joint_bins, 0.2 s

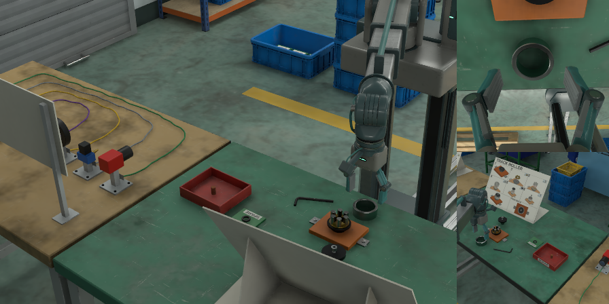R joints -25 92 132 136 0 -92 -155, 710 305 62, 0 0 -100, 0 -100 0, 74. Torso joints 627. Base. Camera 1977 998 1077, -63 -56 -53, -64 76 -4

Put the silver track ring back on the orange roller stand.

128 123 128 128 128 133 128 197 128 128 128 128
